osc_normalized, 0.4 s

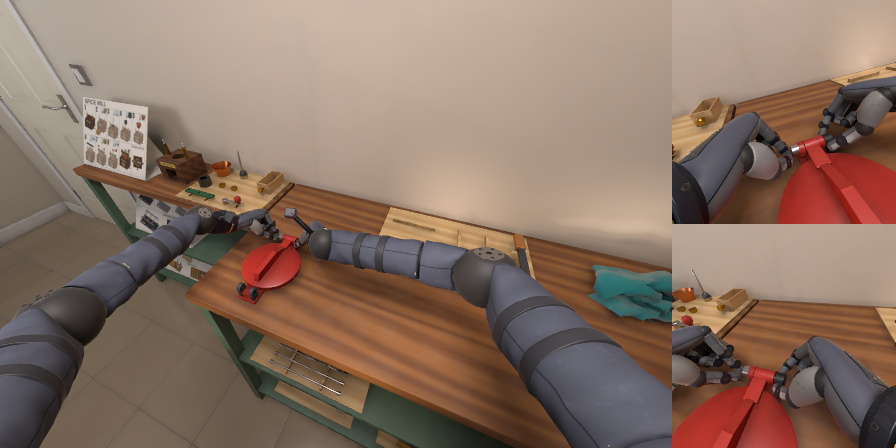R 686 110 28, 26 59 -76, 92 -40 1, 6, tips 15 32 125, 15 63 126, 7 44 66, -10 42 59, -21 41 53. L 712 188 29, 0 -54 -84, -90 37 -24, 0, tips 15 -39 124, 17 -51 125, 7 -43 69, -10 -41 61, -21 -40 55. Base. Head 0 40. Camera 135 1 562, 76 0 -65, 0 -100 0

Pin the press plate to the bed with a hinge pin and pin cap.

[-0.036, -0.073, 0.003, -0.015, 0.007, 0.007, 0.68, -0.002, -0.045, 0.000, 0.000, 0.030, 0.001, 0.000, -0.006, 0.022, 0.001, -0.007, 0.021, -0.003, 0.000, 0.016, 0.000, 0.000, 0.000, 0.000, 0.000, 0.000, 1.00, -0.006, 0.004, -0.003, 0.000, 0.000, 0.000, 0.000, 0.000, 0.000, 0.000, 0.000, 0.000, 0.000, 0.000, 0.000, 0.000, 0.000, 0.000, 0.000, 0.000]
